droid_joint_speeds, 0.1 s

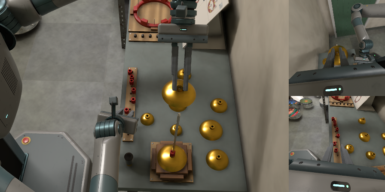R joints 81 35 -97 126 -117 41 20, 493 53 65, 13 69 -71, 98 -19 0, 30. L joints 103 24 -77 79 -58 71 -31, 660 -48 386, 0 -70 -71, -100 0 0, 18. Torso joints 598. Base. Camera 581 -588 1134, -2 56 -83, 100 3 0

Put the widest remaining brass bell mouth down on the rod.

[-0.14, -0.01, -0.02, -0.06, -0.12, -0.03, -0.03, 0.76, 0.01, -0.29, -0.03, -0.15, -0.08, -0.10, 0.10, 0.92, 0.000, 0.000, 0.000, 0.00]
